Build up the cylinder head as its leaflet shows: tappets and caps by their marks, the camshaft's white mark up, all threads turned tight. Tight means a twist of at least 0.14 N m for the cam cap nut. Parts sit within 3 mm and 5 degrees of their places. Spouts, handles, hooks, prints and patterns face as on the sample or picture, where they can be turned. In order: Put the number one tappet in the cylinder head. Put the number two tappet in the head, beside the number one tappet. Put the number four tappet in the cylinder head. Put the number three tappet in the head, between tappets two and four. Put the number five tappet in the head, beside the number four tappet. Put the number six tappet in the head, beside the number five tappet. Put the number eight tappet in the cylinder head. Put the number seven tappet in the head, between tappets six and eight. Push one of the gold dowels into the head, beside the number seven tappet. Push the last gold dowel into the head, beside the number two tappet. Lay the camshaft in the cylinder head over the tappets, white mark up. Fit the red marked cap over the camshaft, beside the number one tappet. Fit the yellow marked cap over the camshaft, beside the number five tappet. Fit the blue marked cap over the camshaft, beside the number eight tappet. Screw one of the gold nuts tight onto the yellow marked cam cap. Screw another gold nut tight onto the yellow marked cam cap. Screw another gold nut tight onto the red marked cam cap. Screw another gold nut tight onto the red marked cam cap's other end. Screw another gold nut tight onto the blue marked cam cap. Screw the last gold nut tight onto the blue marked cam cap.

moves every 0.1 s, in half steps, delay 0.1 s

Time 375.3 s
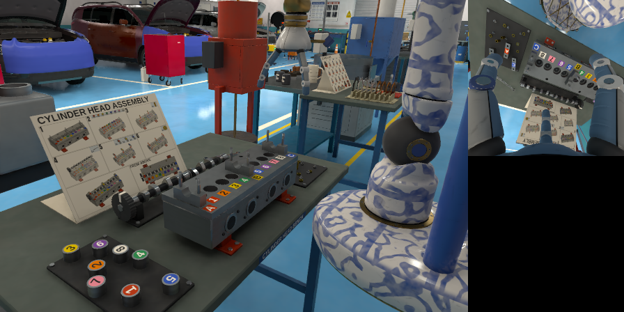C521 R539534489500600500435499424143t500418647i571541647m429541647e599469432

hold
B503504503
B511515509
B520528518
B526538524
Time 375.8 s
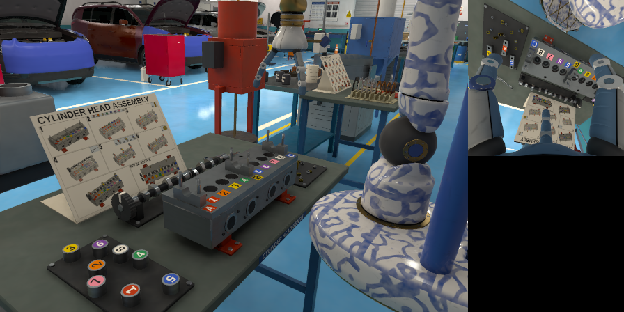C521 R534534486499600499437499423143t500418647i571541647m429541647e596469432

B528541526
B526537524
B519528518
B510514509
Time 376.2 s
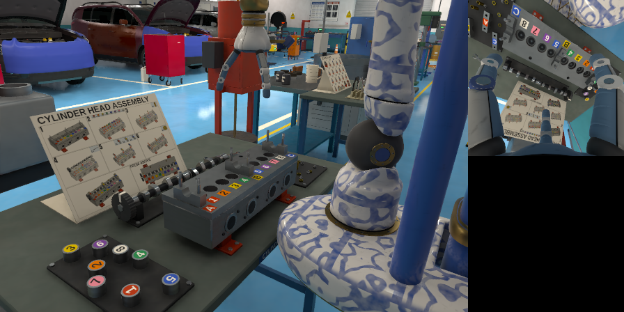C521 R509534475500600500442500418143t500418647i571541647m429541647e576469425

hold
hold
hold
hold
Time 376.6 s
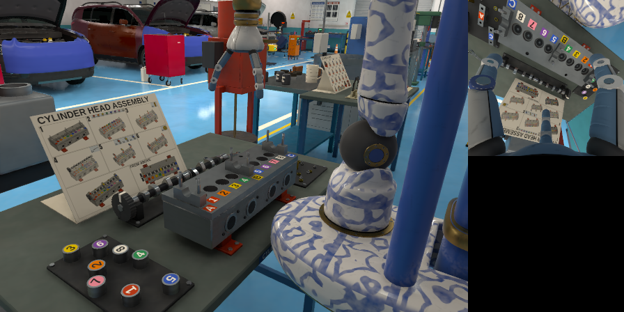C521 R507534474500600500443499418143t500418647i571541647m429541647e571469424

hold
hold
hold
R498502498t500502500i499499500m501499500
R498504496t500507500i494497500m506497500
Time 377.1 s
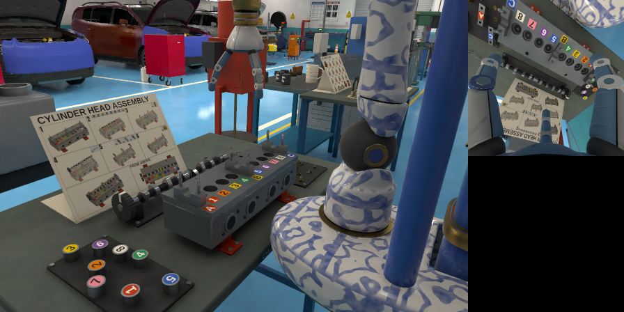C521 R507534474500600500443499418143t500418647i571541647m429541647e571469424

Rt500512500i490494500m510494500
R500500498t500511500i490495500m510495500
Rt500508499i491495499m509495499
Rt500506500i491495500m509495500
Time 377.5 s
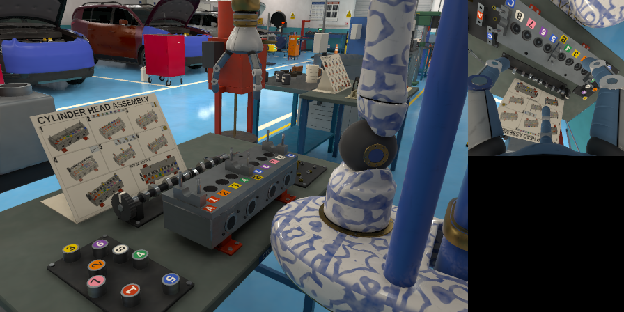C521 R506535473500600500443500418123t500431647i560535647m440535647e571469424

R498500498t500505500i491494500m509494500
R487502493502496500500t500506500i490494500m510494500
R457508479504482498500t500507500i490494500m510494500
R412520451508462495500t500508500i490494500m510494500
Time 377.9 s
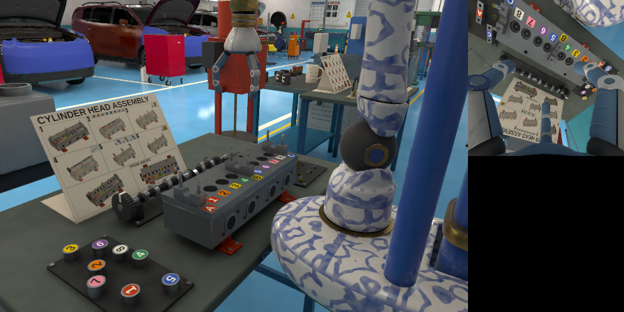C521 R504535472500600501445500416100t500438647i548528647m452528647e571469424

R368538416509442493500t500508500i490494500m510494500
R341560373507426493500t500508500i490494500m510494500
R334586327501414492500t500508500i489494500m511494500e379526481
R348608287491408493500t500508500i489494500m511494500e377538479
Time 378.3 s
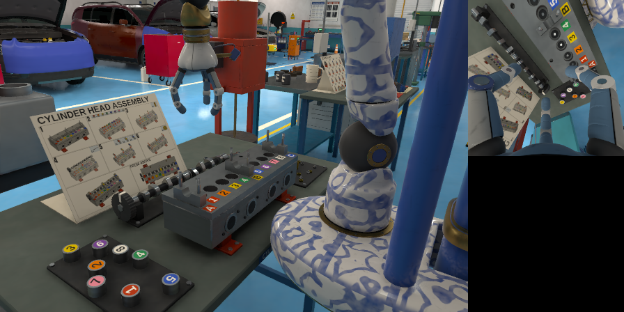C521 R476545451504600507488507401075t500448647i537521647m463521647e554470421

R377620262483408494500t500511500i491495500m509495500e380548473
R417618256475414495500t500512500i495497500m505497500e394552467
R457604273471426495500t500512500i497498500m503498500e414550471
R485582312472442497500t500505500e435544477
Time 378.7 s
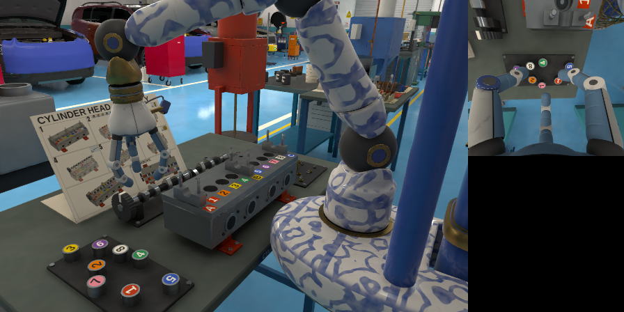C521 R454570402509600498550494413051t500462647i527515647m473515647e528480415

R499554367478462498500t500509497i486492495m514492495e460532484
R504526427486480502500t500504500i499500500m501500500
R501508476t500507498i493496497m507496497
Rt500501501i506504502m494504502
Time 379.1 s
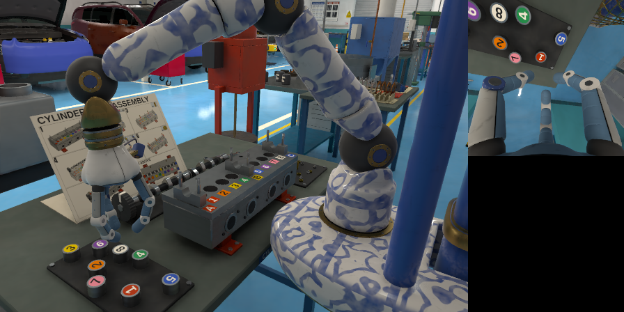C521 R454580377512599489569483430036t500470646i520512645m479512645e518487411

R500500502498500500500t500500501
hold
R500506500
R500526500m499500500
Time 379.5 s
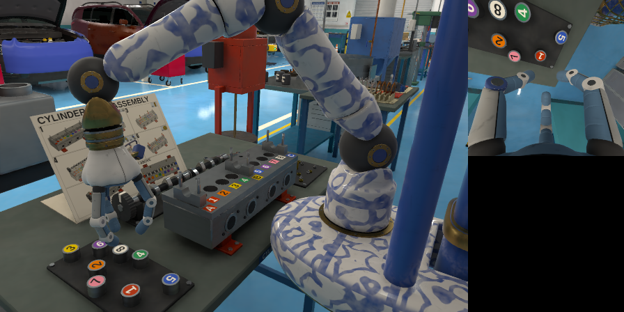C521 R454580377512599488569483430042t500471647i525515647m475515647e518487411

R500546500
R500560502500498500500
R500566502498496500500
R500564500498496500500
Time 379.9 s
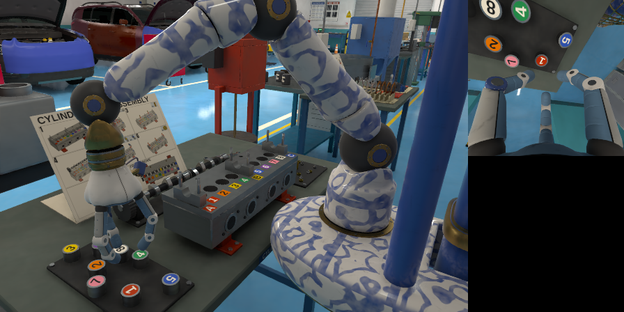C521 R454590377512598488570482430043t500471647i525515647m475515647e515490411

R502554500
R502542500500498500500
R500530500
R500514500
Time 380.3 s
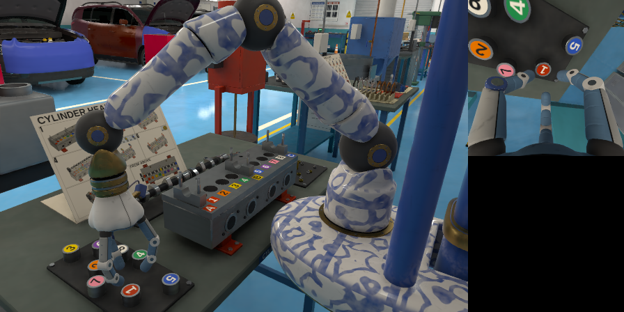C521 R454601377513598487571482432043t500471647i525515647m475514647e510494411

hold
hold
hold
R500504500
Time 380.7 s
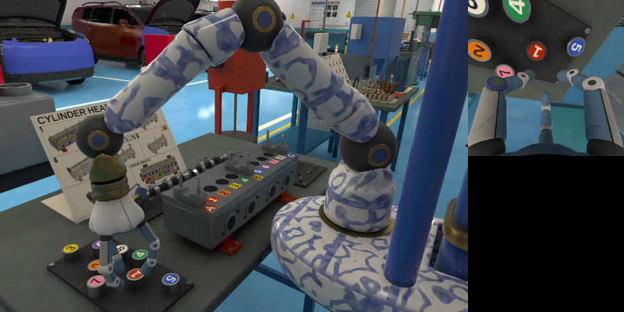C521 R454602377513598487571482432043t500471647i525515647m475514647e509495411

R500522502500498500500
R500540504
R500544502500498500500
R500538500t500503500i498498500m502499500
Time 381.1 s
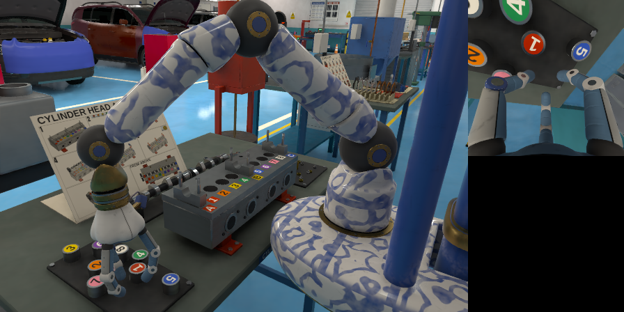C521 R454608378513598487572482433043t500471647i525515647m475514647e507497411

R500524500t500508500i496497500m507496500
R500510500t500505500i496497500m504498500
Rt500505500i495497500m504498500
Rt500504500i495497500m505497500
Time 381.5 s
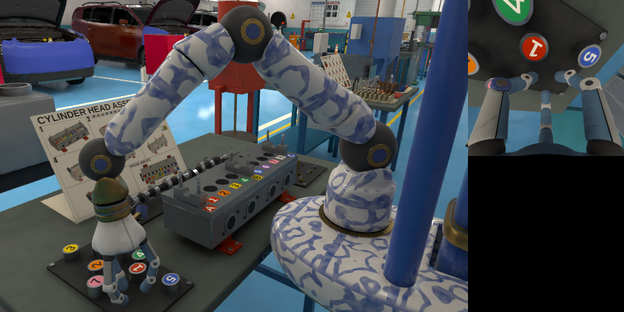C521 R454612378513598488572482433033t500477647i522512647m479512647e505500411

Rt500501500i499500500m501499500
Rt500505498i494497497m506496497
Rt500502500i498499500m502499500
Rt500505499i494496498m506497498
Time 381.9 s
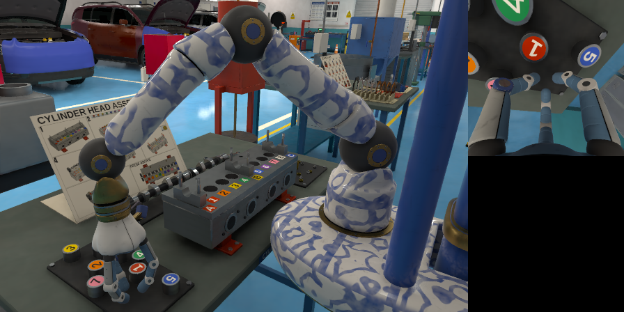C521 R454612378513598488572482433022t500481646i517510645m484509645e505500411

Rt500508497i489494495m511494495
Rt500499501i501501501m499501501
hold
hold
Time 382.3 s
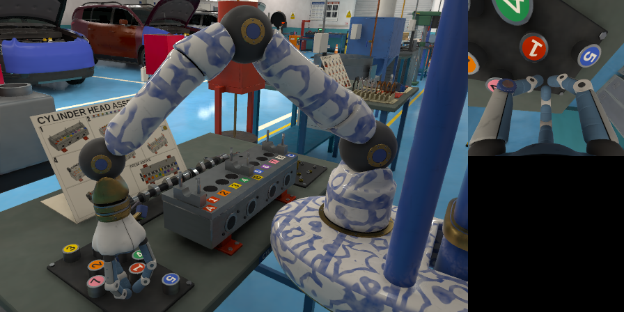C521 R454612378513598488572482433013t500485645i512507644m488507644e505500411

R500478504t500496500i504502501m495503501
R501458510t500492500i508504500m492504500
R500452532t500489500i509505500m491505500
R498458553500502500500t500492500
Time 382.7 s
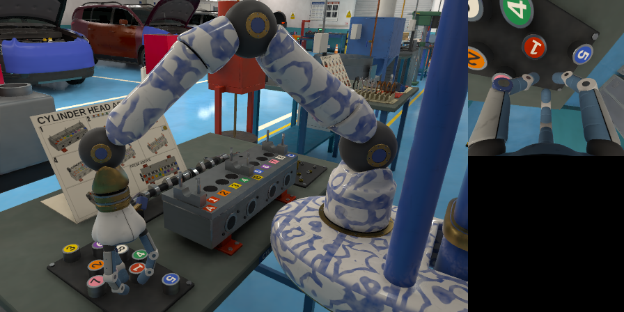C521 R454607379513598488572482433030t500477647i520511646m480511646e507497411

R497474563
R498492559
R498510540
R498522520e492508501
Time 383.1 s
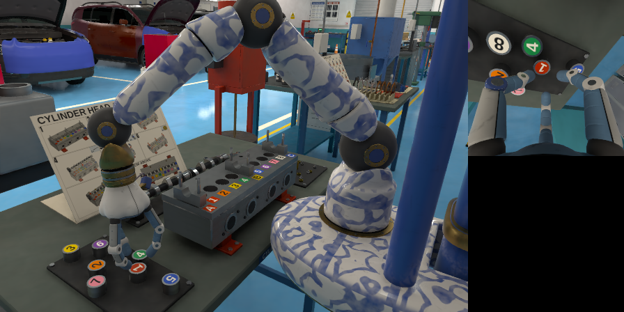C521 R453603392513598487571482432042t500471647i525514647m475514646e510494418

R499518506
hold
R500500502
R500500502500502500500
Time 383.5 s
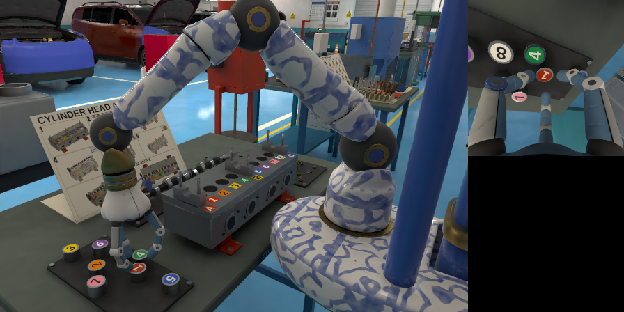C521 R453606393513598487571482432043t500471646i525515647m475514647e509495418

R500500500
hold
R500502500
R500514500
R500526500502502500500
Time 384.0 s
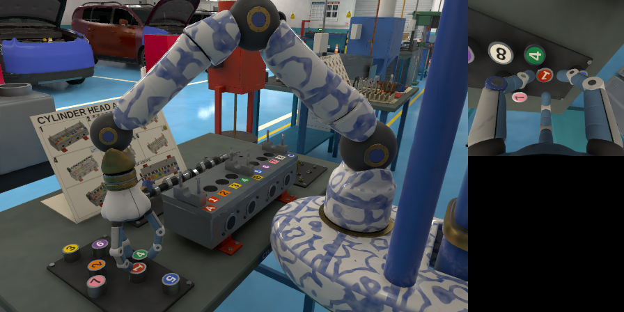C521 R453606393513598487571482432043t500471646i525515647m475514647e509495418

R500530498
R502526500500502500500t500503500i498499500m502499500
R500518500t500508500i493496500m507496500
Rt500501500i498499500m502499500
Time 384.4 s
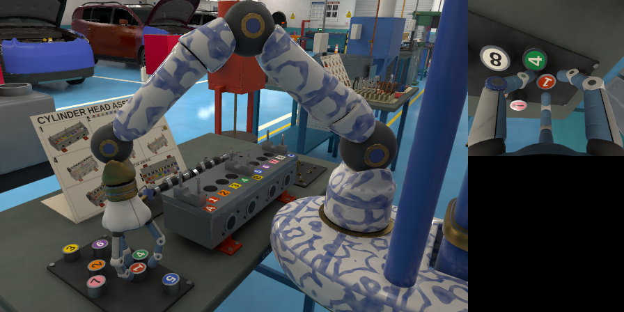C521 R453612393513598488570482431042t500471646i525514647m475514646e506498417

Rt500506498i492495497m508495497
R502500500t500510496i486492494m514492494
Rt500514494i482490491m518490491
hold
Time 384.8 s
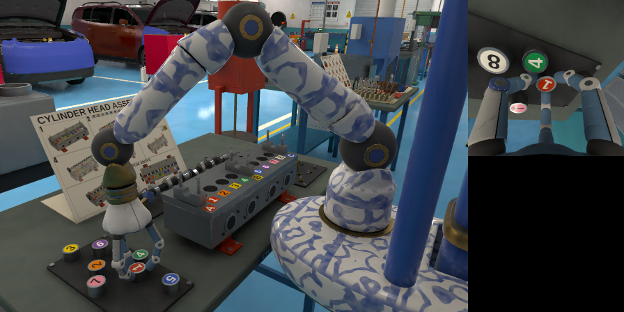C521 R453613393513598488570482431031t500477646i520511646m480511646e506498417

R500494500t500512495
R500470500
R500444502500502500500
R507430507502516502500
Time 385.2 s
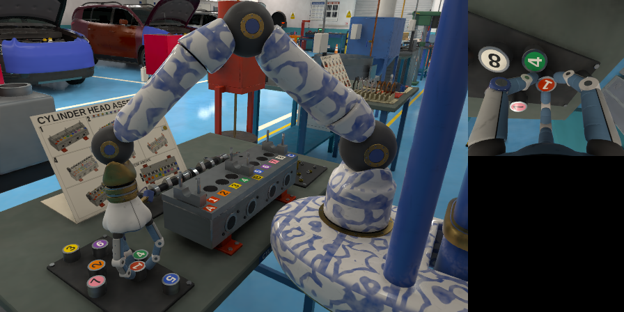C521 R453610393513598488570482431030t500477646i520511646m480511646e507497418

R512426515502530502500
R521420526504542502500
R530414539504550500500
R540412548502554500500
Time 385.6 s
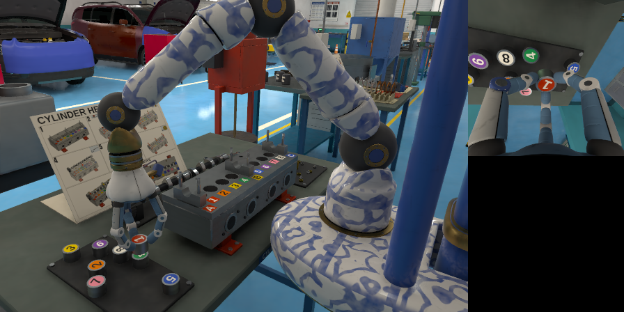C521 R455595396509599487555484418030t500477646i520511646m480511646e517487418

R546414555502556502500
R549420563502556500500
R551424565500556500500
R554430568500556500500
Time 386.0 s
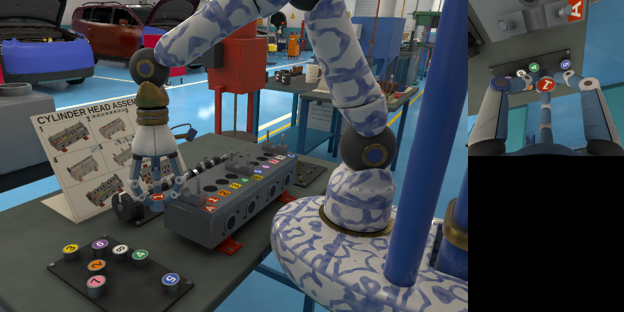C521 R464576408502599487518486403030t500477646i520511646m480511646e536476420

R556434572500556500500
R561452576498556500500
R559478574496554500500
R542522554496550498500
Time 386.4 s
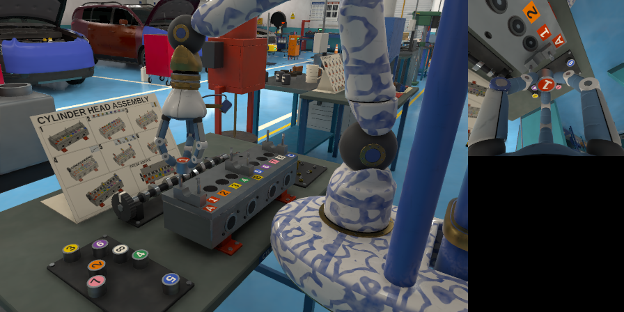C521 R476563423495599486477485404030t500477646i520511646m480511646e554470421

R521558528498544498500
R507564509498534498500
R504550504498522500500
R502528502500510500500
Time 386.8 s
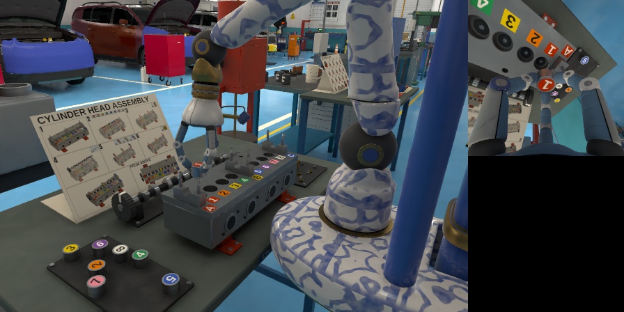C521 R482572430491599485448483416030t500477646i520511646m480511646e557470422

hold
hold
hold
R500510500
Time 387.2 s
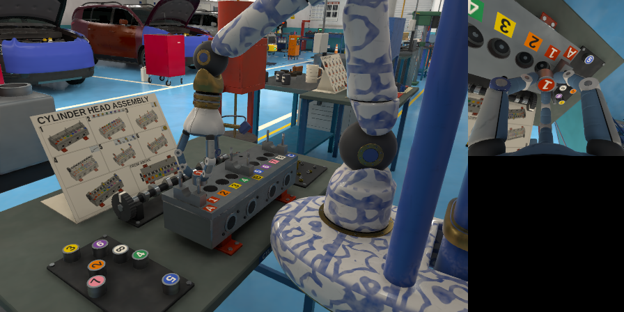C521 R482575430491599486444483419030t500477646i520511646m480511646e555470422

R498520500
R498526500500502500500
R500528500
R502530500
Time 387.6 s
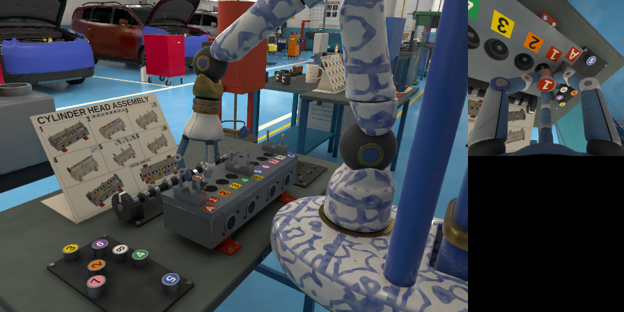C521 R482579430491599486444483419030t500477646i520511646m480511646e553470423

R500528500
R500516500
hold
Ri484492493m516493493
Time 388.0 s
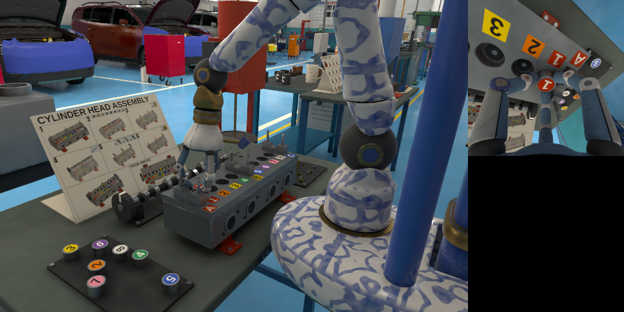C521 R482584430490599486443483419030t500477646i520511645m480511645e550471423

hold
Rt500509497i488494495m513494495
Rt500503499i496498498m504498498
R502500502t500499500i500500499m499500500
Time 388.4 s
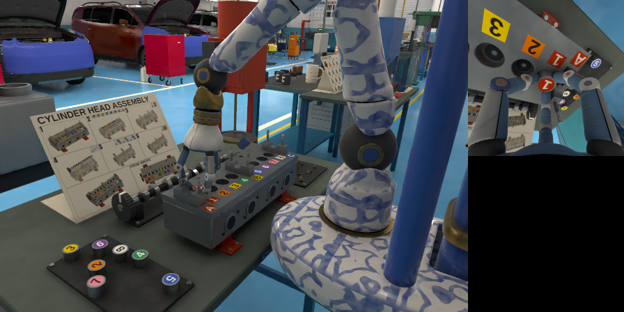C521 R482584430490599486443483419030t500477646i520511646m480511646e550471423

Rt500499500i501500500
Rt500498500i501501500m499500500
R500498502t500498500i502501500m499501500
Rt500498500m498501500
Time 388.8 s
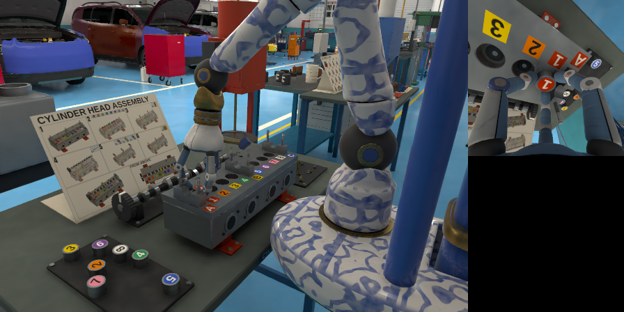C521 R482585430490599486443483419034t500475646i522512646m478512646e550471423

Rt500498500i502501500m498502500
Rt500498500i502502500m498502500
R500496500500498500500t500498500m498502500
R502472502500494500500i502501501
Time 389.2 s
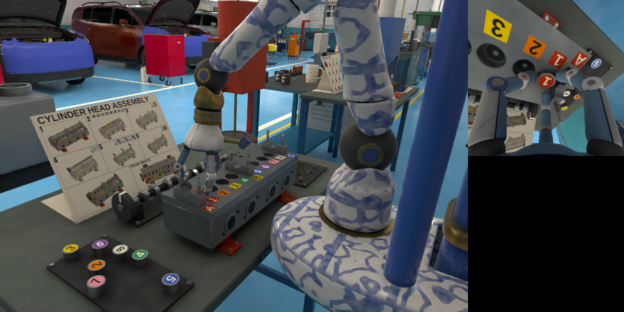C521 R482584431490599486443483419040t500472646i524514646m476514646e550471423

R505442506502490502500
R502416504504482502500
R494408497506474499500
R463430474508470499500
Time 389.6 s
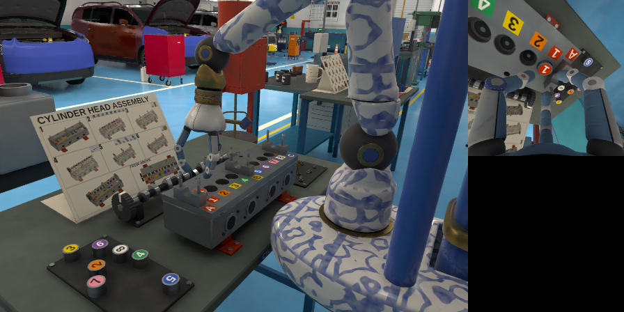C521 R483571431491599487452484414043t500471646i526514647m475514646e557470422

R432462451508468499500
R415498439506468499500
R411520437506470499500
R413530437506470501500e410528488
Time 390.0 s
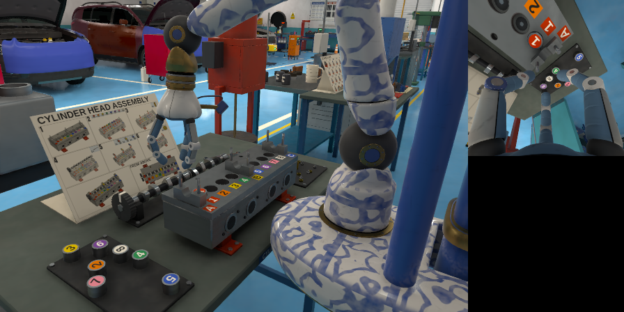C521 R469565421494599490473489404043t500471646i526514647m475514646e550471421

R413536437506470501500e411534482
R415542437504468502500e411542482
R417548441504468502500
R421554442506468499500
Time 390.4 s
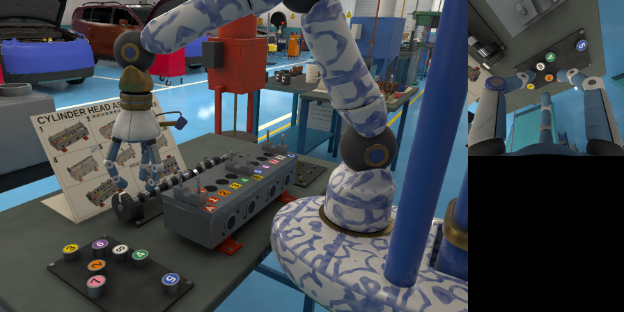C521 R451573408497600494496493400043t500471646i526514647m475514646e531478418

R423560444506470499500
R432572449504470500500
R443582458504470502500
R463586474504472502500
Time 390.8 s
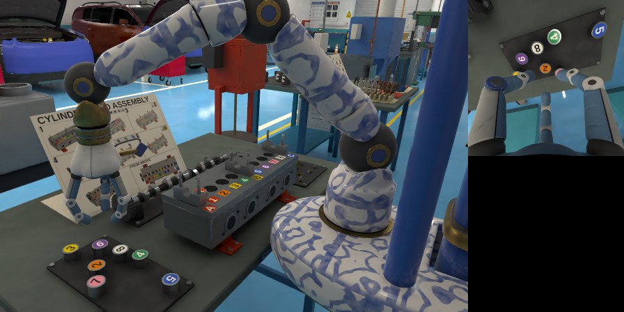C521 R436587397500600497518497402043t500471646i526514647m475514646e513492414

R481584488502474500500
R493570495502480500500
R498552498502488500500
R500526500500494502500
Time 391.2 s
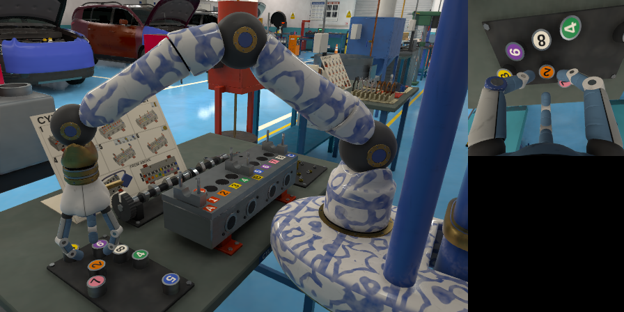C521 R432603395501600499534499406043t500471646i526514647m475514646e503502412

R502510502
hold
hold
R502514500500498500500
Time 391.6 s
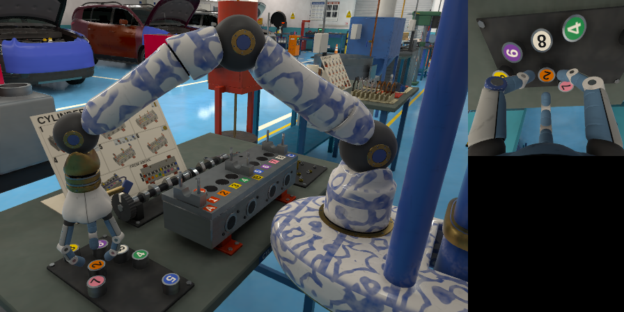C521 R432605395500600499536499407043t500471646i526514647m475514646e502504412

R502528500500496500500
R502534500
R502528502t500502501i497499500m502499501
R502518502t500507501i495498500m506496501
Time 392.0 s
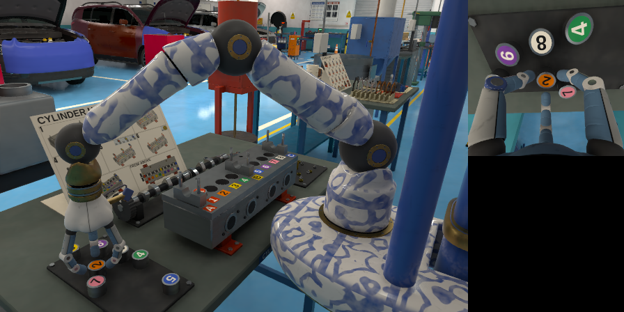C521 R432611395500600499538499407043t500471646i525514647m475514646e501505412

R500508500t500510500i495498500m509495500
Rt500506500i495497500m505497500
Rt500502499i499499499m502499499
Rt500506497i492495496m508495496
Rt500512494i486492493m515491492
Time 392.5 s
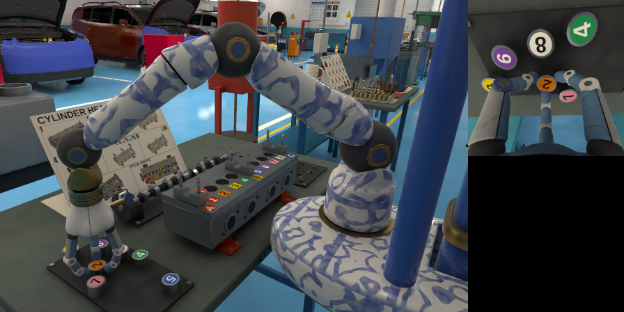C521 R432613395500600499537499407032t500477647i522513647m479512647e500507412

R500494500t500511495m514492493
R500470500i487493495m513492494
R500440500500502500500t500510496
R502416502500514500500
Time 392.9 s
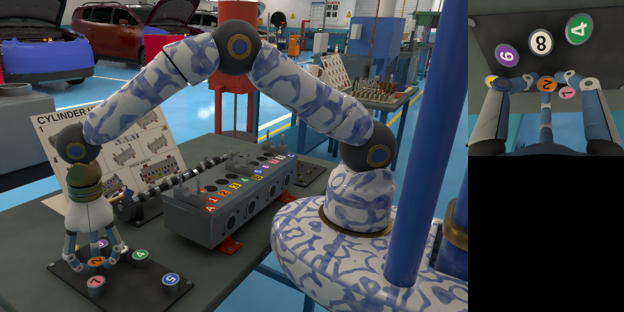C521 R432608395500600499537499407030t500479646i521512646m480512646e501505412

R505402506500528500500i487492494m514491494
R515396512500536498500t500512495i485491492m516491492e540452494
R526398521500536498500t500513494i483490491m517490491
R542404534500536500500t500514494i482490491m518489490
